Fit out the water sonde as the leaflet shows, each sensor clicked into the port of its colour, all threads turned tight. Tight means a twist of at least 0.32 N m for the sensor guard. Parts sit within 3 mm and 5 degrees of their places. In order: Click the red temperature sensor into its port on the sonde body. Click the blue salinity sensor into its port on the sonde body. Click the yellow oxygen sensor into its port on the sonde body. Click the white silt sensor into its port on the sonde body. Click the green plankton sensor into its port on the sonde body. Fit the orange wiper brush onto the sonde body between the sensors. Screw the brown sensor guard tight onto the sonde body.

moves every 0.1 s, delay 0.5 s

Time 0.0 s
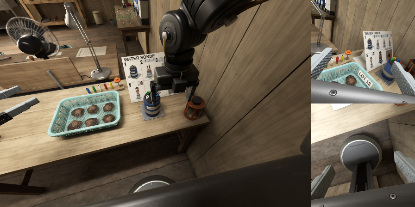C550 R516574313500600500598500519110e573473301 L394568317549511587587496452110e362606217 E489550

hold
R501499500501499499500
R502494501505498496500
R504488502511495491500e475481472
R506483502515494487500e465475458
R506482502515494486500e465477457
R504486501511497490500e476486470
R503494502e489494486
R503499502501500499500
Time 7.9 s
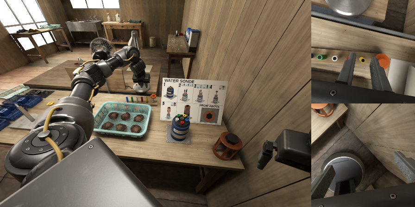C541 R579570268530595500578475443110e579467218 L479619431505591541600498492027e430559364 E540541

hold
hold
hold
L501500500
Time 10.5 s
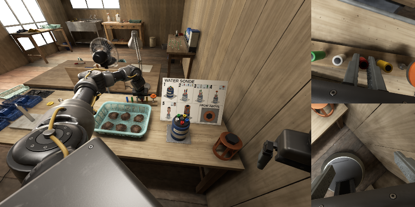C541 R579570268530595500578475443110e580467218 L475644430502592539600500495014e430567363 E540541

L500480499
L502467498500501500500
L504458496500502500500
L510452491500504500500e496474501
L516452484500505500500e500469502
L522457476500506500500e502468501
L527463470499506500500e504467500
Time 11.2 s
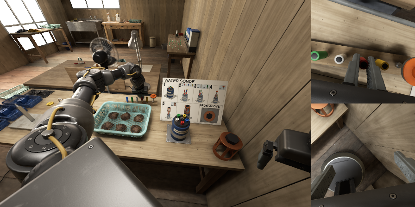C541 R579570268530595500578475443110e580467218 L475637430502592539600500495014e429564363 E540541

L531471465499507500500e507468500
L533476462500507500500e510470500
L534481459500508500500e511469499
L534484458499508500500e516469499
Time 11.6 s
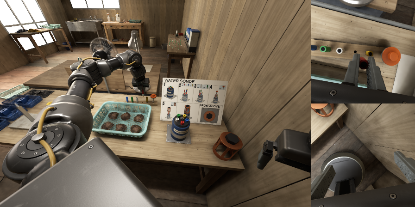C541 R579571268530595500578475443110e580467219 L481618424505592539599500488014e429553363 E540541

L534487457499508500500e519468498
L534488456499509500500e522465496
L534489456499509500500e525462494
L533490456499508500500e528466494
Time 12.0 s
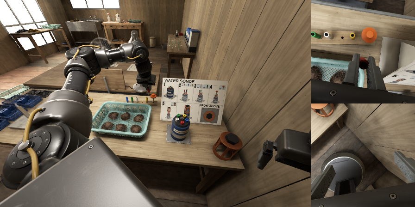C541 R579570268530595500578475443110e580467218 L494607408509592539598500478014e432539363 E540541

L533491455500508500500e530475495
L533492455500508500500e531482496
L532491456499508500500e533482494
L532491455499507500500e537475489
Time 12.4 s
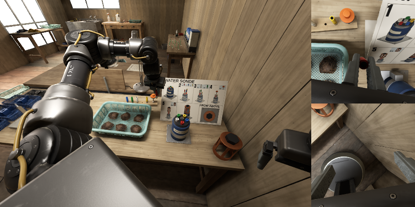C541 R579570268530595500578475443110e580467218 L510601389514592537594500465014e440525362 E540541

L532492455500507500500e539475487
L531492455500506500500e540479486
L527493459499505500500e536485487
L523496466499503500500e532489488
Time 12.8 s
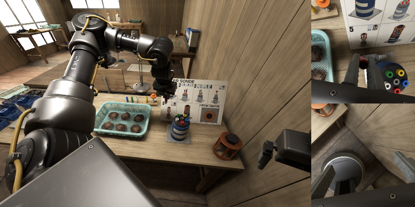C541 R579570268530595500578475443110e580467218 L523597370518592535589500455014e454516359 E540541

L515502478500502500500
L509508487
L504513495
L501516499
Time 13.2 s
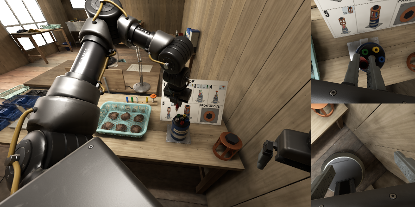C541 R579570268530595500578475443110e579467219 L534595354520592534586500449014e470507354 E540541

L499512500
hold
hold
hold
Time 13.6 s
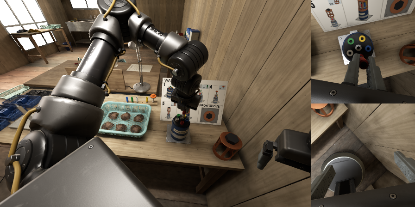C541 R579570268530595500578475443110e580467218 L539597348520592533585500447014e478507352 E540541

hold
L501500501
L501502502499500500500
L501504502
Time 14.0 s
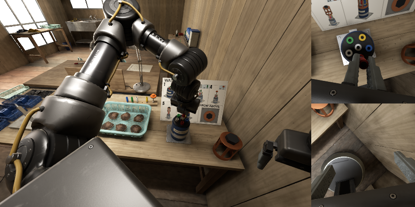C541 R579570268530595500578475443110e580467218 L539600348521592533585500447014e479509353 E540541

L501505501
L501505501
L500505500
L500506500
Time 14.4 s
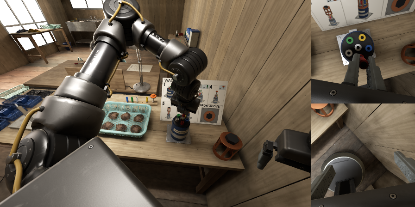C541 R579570268530595500578475443110e580467218 L539601348520592533585500447014e479509353 E540541

L500506500
L500506500
L500505500
L500505499
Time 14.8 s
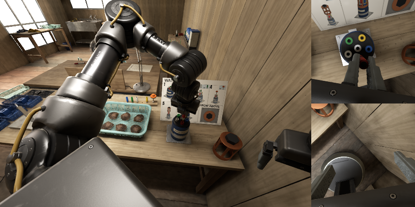C541 R579570268530595500578475443110e580467218 L539603348521592532585500447014e479511354 E540541

L500505499
L500506500
L500506500
L500506500
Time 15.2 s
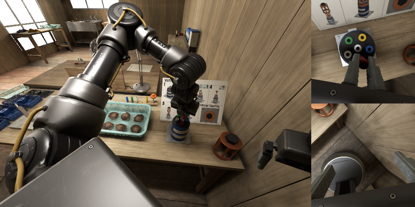C541 R579570268530595500578475443110e580467218 L539605348521592532585500447014e480513355 E540541

L500506500
L500506500
L500508500
L500511500
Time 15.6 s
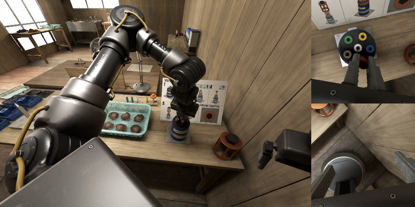C541 R579570268530595500578475443110e580467218 L539608348521592532585500447014e481514355 E540541

L500512500
L500515500
L501501501
hold
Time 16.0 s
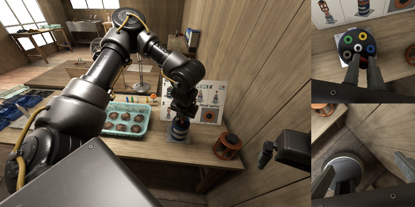C541 R579570268530595500578475443110e580467219 L539609349521592533585500447014e482515356 E540541

hold
hold
hold
hold
L501499500
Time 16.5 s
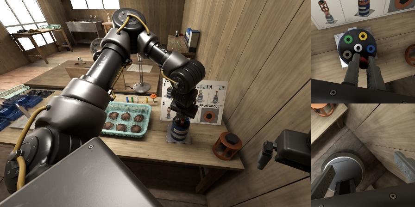C541 R579570268530595500578475443110e580467219 L539609348521592533585500447014e482515356 E540541

L501498500
hold
hold
L500500500500500500500
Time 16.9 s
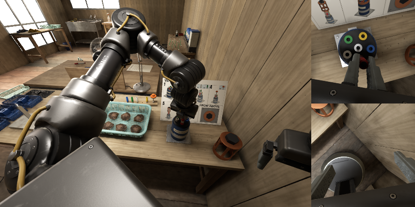C541 R579570268530595500578475443110e580467218 L539609348521592533585500447014e482515356 E540541

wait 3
L500500500500500500510
L500500500500500500508
hold
hold
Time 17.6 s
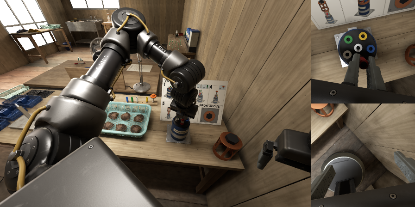C541 R579570268530595500578475443110e580467218 L539609348521592533585500447014e482515356 E540541

L500499500
L500491500499500500500
L500481500
L499476501
L498477502500500500505
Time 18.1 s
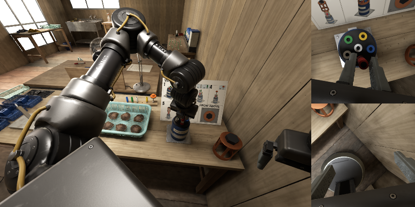C541 R579570268530595500578475443110e580467218 L539609348521592533585500447022e481515356 E540541

L491481510
L482487520500498500500
L472493530500497500500
L465498536500496500500e455506508
